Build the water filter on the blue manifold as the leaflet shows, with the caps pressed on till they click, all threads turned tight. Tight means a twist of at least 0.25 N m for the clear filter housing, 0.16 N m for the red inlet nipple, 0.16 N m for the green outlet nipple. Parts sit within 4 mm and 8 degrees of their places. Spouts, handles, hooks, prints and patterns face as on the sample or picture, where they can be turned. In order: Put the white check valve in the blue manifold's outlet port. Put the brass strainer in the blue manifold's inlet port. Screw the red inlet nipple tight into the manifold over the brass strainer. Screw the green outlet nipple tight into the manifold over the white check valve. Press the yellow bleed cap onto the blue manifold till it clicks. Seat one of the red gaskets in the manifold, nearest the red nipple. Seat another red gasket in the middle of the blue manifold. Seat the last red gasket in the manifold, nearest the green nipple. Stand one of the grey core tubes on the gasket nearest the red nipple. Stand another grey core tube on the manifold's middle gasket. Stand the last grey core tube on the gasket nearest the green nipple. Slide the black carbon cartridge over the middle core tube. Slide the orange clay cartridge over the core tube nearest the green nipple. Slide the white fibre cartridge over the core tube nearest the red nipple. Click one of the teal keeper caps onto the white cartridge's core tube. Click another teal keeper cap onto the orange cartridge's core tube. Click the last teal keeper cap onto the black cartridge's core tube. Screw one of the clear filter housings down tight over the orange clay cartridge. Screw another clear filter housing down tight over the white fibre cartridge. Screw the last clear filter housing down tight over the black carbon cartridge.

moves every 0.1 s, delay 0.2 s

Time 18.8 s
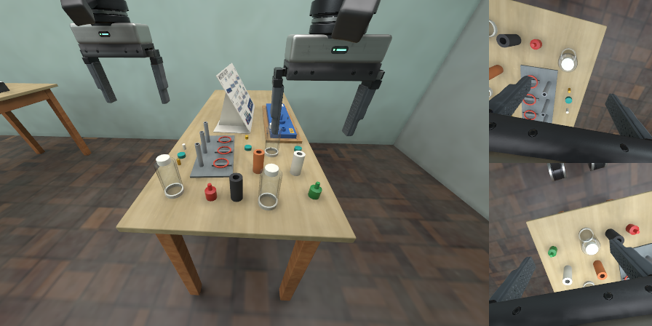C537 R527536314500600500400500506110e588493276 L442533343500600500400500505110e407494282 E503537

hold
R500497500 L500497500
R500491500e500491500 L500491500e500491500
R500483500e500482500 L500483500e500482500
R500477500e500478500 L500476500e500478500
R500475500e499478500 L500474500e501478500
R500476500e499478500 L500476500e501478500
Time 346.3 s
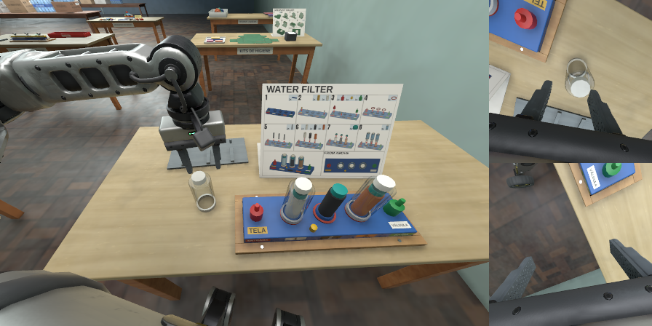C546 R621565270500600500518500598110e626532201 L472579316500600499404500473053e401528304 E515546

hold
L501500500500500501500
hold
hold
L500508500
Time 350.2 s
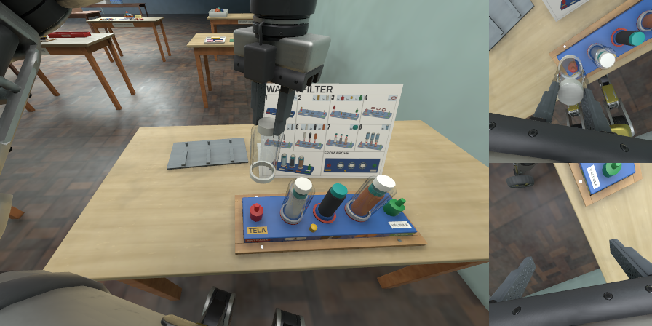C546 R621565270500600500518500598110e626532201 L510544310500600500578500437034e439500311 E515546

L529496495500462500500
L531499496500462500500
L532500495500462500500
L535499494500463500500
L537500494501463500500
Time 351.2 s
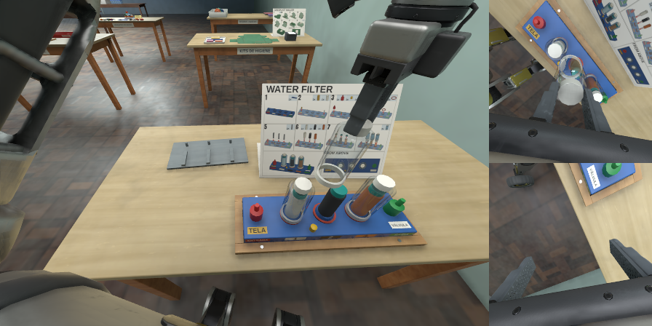C546 R621565270500600500518500598110e626532201 L546542305500600500575500567034e474490299 E515546

L506505500
L501501500
hold
hold
hold
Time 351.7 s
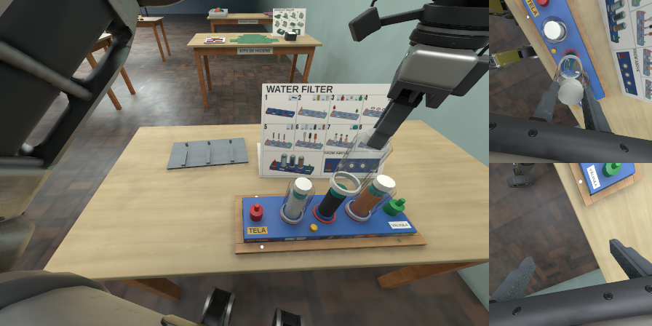C546 R621565270500600500518500598110e626532201 L553547304500600500560500580034e481492296 E515546

hold
L499499500
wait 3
L500507500
L501516500501500499500
L501525500
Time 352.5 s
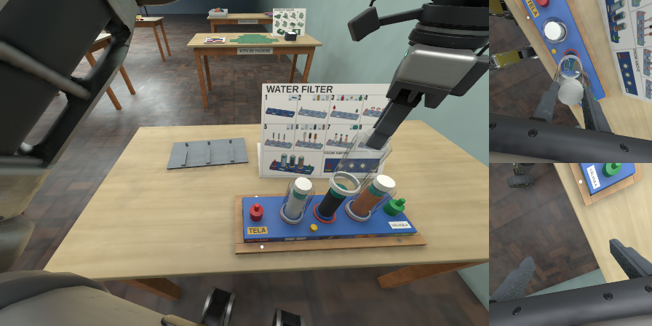C546 R621565270500600500518500598110e626532201 L553547304500600500560500580034e481493297 E515546

L500530500500500500500
L500533500
L500533500
L499531500
L500527500
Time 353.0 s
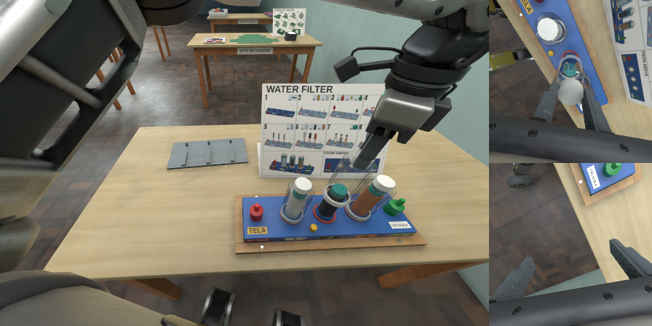C546 R621565270500600500518500598110e626532201 L553562304500600500560499580034e481498300 E515546

L500520500
L500515500
L500512500
L500510499
L500505500
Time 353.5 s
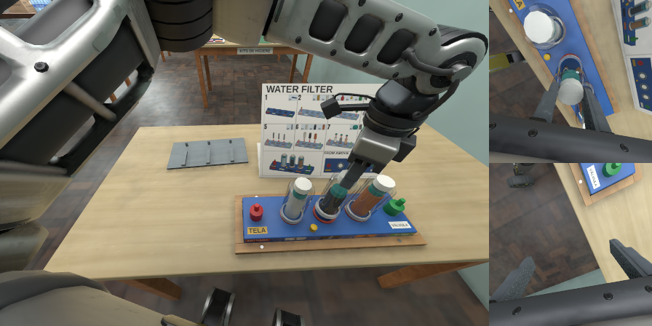C546 R621565270500600500518500598110e626532201 L553574304501600501560499580034e483502302 E515546

L500502499
hold
hold
L500502499500522500500
L500502499500543500500
L500502499500552500500
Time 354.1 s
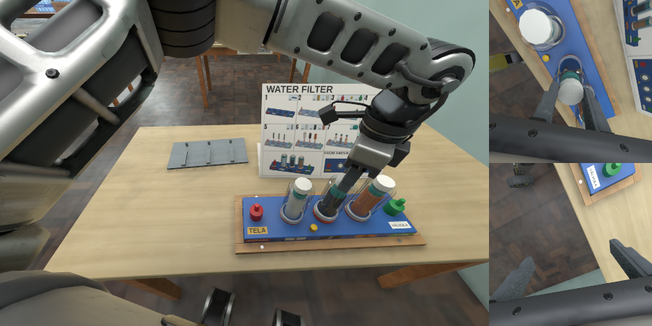C546 R621565270500600500518500598110e626532201 L553576304500600501560499580034e483503302 E515546

L500502499500553500500
L500502499500553500500
L500502499500553500500
L500501499501553501500
L500501499501553501500
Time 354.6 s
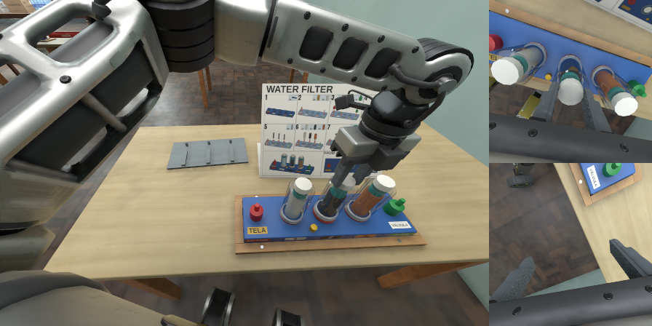C546 R621565270500600500518500598110e626532201 L553576304501600500600499493034e481509306 E515546

L500501499500553501500
L500501499500553501500
L500501499501553501500
L500501499501553501500
L501501499501553501500e502504500
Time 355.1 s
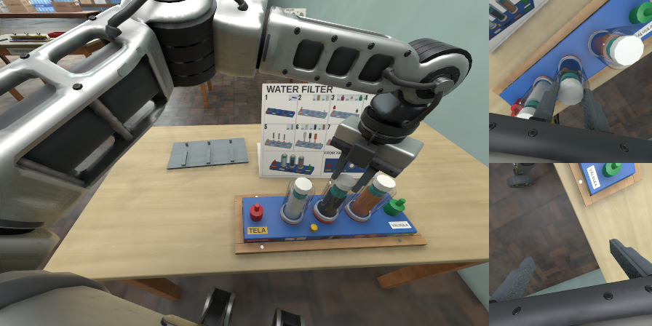C546 R621565270500600500518500598110e626532201 L553576304501600500550499413034e480514308 E515546

L501501499501553501500
L501501499501553500500
L501501499501553500500
L501501499501553500500
L501500499501553500500
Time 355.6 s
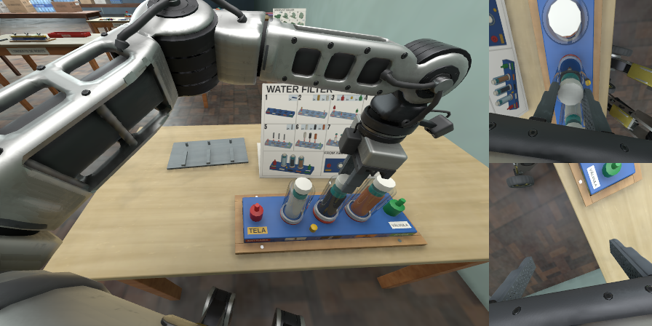C546 R621565270500600500518500598110e626532201 L553576304500600499456500410034e481517309 E515546

L501500499501553499500
L500500498501553499500
L500500498501553499500
L500500498500553499500
L500500498500553500500
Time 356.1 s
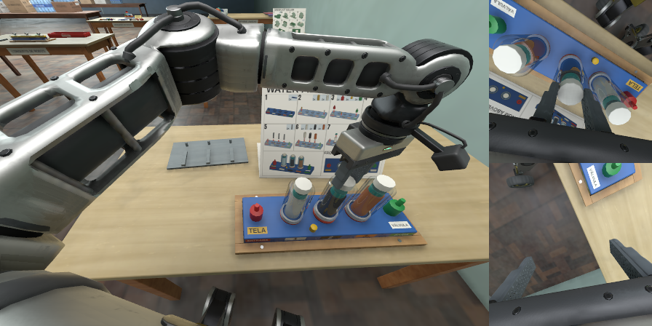C546 R621565270500600500518500598110e626532201 L553576304500600501401500487034e481520309 E515546

L500500498500553500500
L500500498500553500500
L500500498500553500500
L500500498500553501500
L500500499500550501500
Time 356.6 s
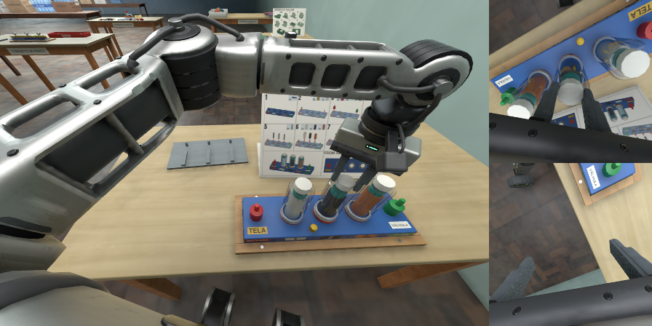C546 R621565270500600500518500598110e626532201 L553576304501600501434500575034e480522310 E515546

L500499499500531501500
L500499499500512501500
hold
hold
L500500499500500500512
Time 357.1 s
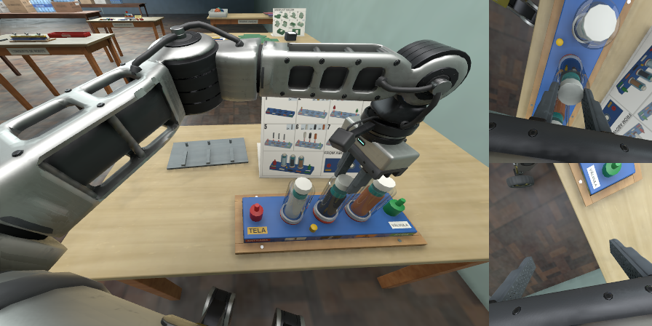C546 R621565270500600500518500598110e626532201 L553576304501600500485500599034e481524310 E515546

hold
hold
hold
L500500500500496500500
L500500500500477500500
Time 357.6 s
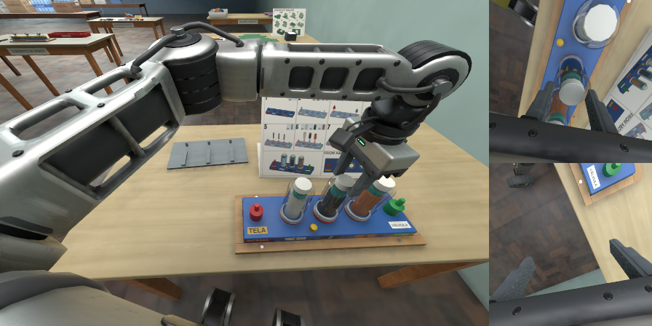C546 R621565270500600500518500598110e626532201 L553576304501600500485500599046e481524310 E515546

L500500500500456500500
L500500500500447500500
L500500500500445500500e499493499
L500500500500445500500
L500499500500445499500
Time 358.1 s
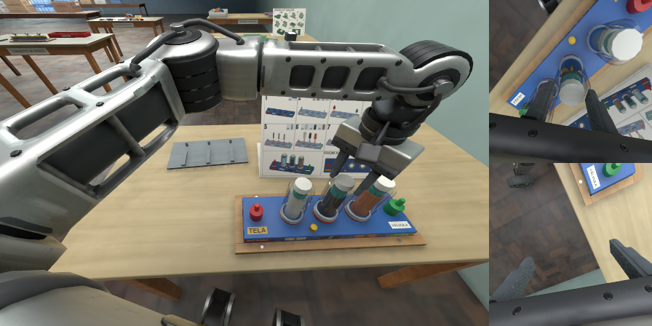C546 R621565270500600500518500598110e626532201 L553577304500600500429500570046e481522310 E515546

L500500500500445499500
L499500501499445500500
L500500500499445500500
L500500500500445500500
L500500500500445499500
